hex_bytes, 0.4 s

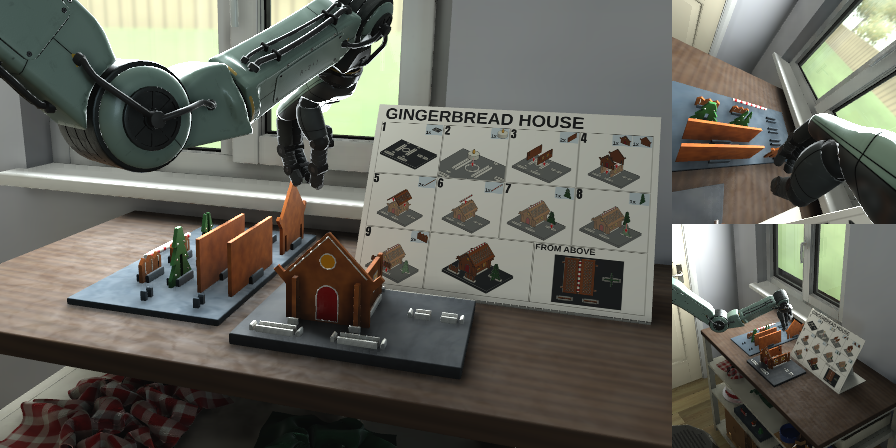R -36 184 956, 10 99 7, -57 0 82, 16, tips 19 38 149, 31 74 150, 8 74 150, -13 49 80. Base. Camera 351, 1 26 97, 100 -2 0

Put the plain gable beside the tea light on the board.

73DA778738C266A4D8DAF800800800800800800800800800800800800800800800
